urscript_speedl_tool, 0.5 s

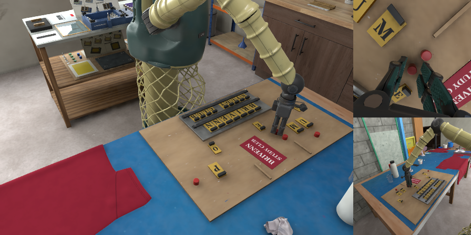R 451 803 899, 0 100 0, -46 0 -89, 34. Base. Camera 845, 0 64 77, 100 0 0

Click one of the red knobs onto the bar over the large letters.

speedl(in_tool([0.000, -0.001, 0.014, 0.00, 0.00, 0.00]), a=5)
rq_move(178)
set_base([0.000, 0.000, 0.000])
